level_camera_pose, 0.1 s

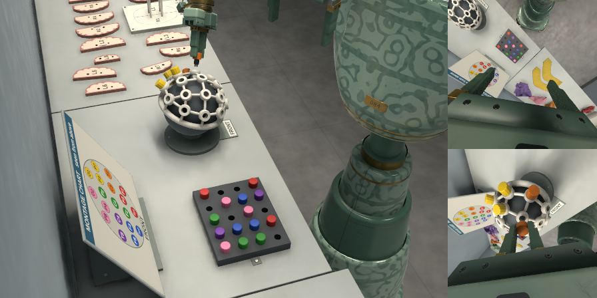R -57 919 1371, -8 80 -60, 52 55 66, 23. L 150 547 910, 0 100 0, 74 0 -67, 110. Base. Camera 1959, 1 69 73, 100 -2 0
R486730593492580440552555566023 L538637478500600500574500433110 B500500500

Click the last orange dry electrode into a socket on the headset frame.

R485732592492580440552555566012
